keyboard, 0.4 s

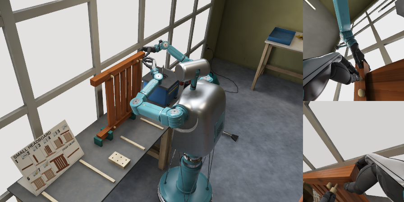R -29 932 1883, -50 34 -79, -84 0 54, 38, tips 16 19 124, 21 72 126, 5 72 125. L -2 938 1807, -84 -2 55, -48 50 -72, 0, tips 15 -40 125, 21 -51 126, 4 -51 125. Base. Camera 1474, 3 59 81, 100 -6 0

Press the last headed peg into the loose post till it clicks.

R> x15 thumb -1 0 1 index -1 -2 -1 middle 1 -1 0 L> a15 w9 thumb 4 -26 -16 index -2 16 -10 middle 1 8 -5
